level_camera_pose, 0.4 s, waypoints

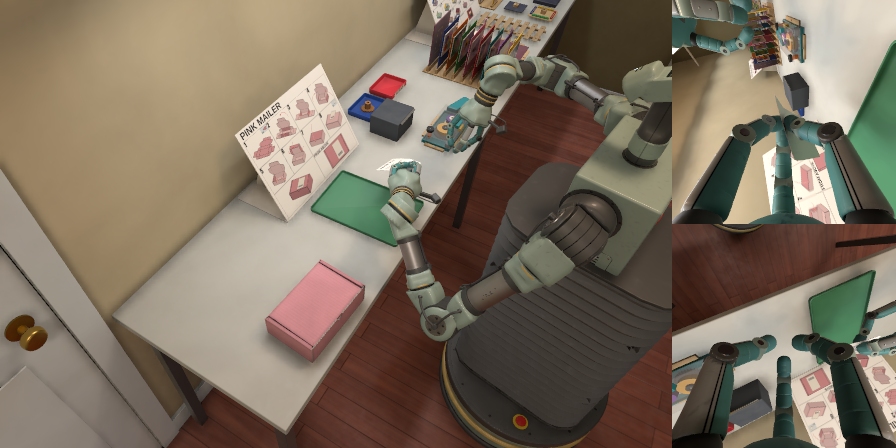R 354 945 1137, -33 93 -15, -92 -36 -18, 22, tips 0 -19 147, 16 10 147, -16 9 147. L 204 956 1059, 21 21 95, 25 93 -26, 0, tips 0 8 147, 5 -3 147, -6 -4 146. Base. Camera 1105, 0 75 66, 100 0 0
R588736534467593485408464482022t500500500i500500500m500500500 L551739515521521595525593474000t500500500i500500500m500500500 B500500500

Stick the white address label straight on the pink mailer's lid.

R564738529466593490406465499021t500500501i500499500 L547740495527521594523593472009t500485492i480511486m517511487
